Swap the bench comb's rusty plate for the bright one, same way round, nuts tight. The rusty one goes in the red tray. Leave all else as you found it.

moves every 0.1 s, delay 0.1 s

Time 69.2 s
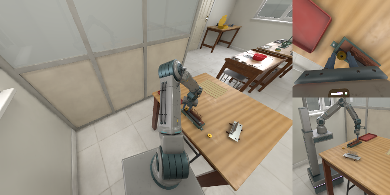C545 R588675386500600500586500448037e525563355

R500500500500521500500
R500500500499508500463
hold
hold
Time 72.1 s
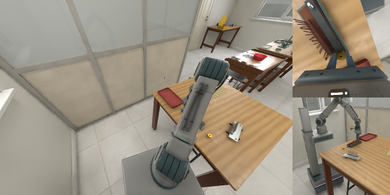C545 R588675386501600501404501472028e561550333

R499498499499438501500
R499498499499438501500
R499498499499439501500
R500498499500439501500
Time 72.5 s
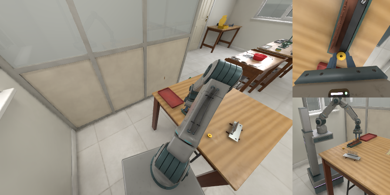C545 R588675386501600500451501413028e567551330

R500498499500439501500
R500498499499439501500
R500498500500439501500
R500498500500441501500
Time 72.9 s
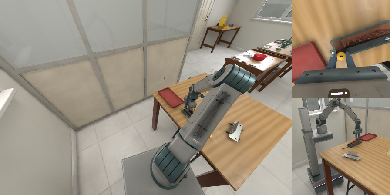C545 R588675386500600500544500410028e578554324

R500498500500450500500
R500498500500462500500
R500498500500479500500
R500498501500492500500
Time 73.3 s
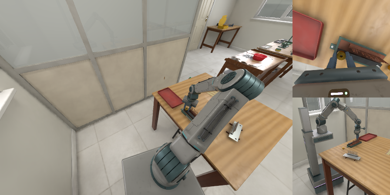C545 R588675386500600500585500447028e582557321

hold
hold
R500499500500500500510
R500500500500503500509
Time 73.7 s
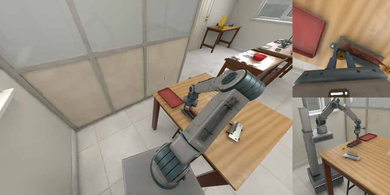C545 R588674386500600500586500449037e583557321

R500501500500514500500e499500501
R499501500500528500500
R500501499500543500500
R499500499500554500500
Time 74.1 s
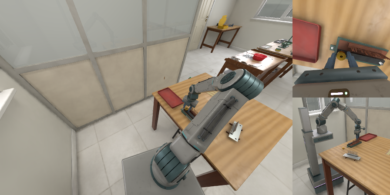C545 R588675386500600500562500422037e580556323

R499500500500560500500
R500500500499561499500
R500500500499561499500
R500500500500561499500
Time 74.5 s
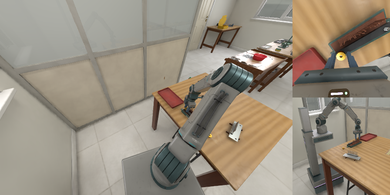C545 R588675386500600500482500402037e572553328

R500499500500561500500
R500500500500561500500
R500500500500561500500
R500500500500561499500
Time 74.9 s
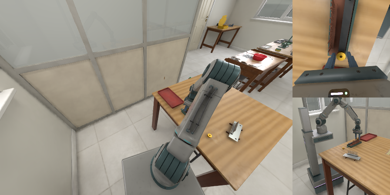C545 R588675386500600500413500451037e564551332

R500499500499561499500
R499500500499561500500
R499500500500561500500
R500500499500560499500
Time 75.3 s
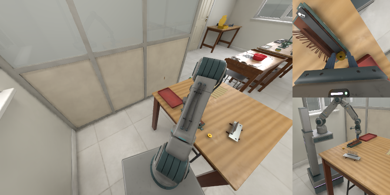C545 R588675386500600500406500535037e556551337

R500500500500560499500
R500500500500561500500
R500500500500561500500
R500500500500561500500
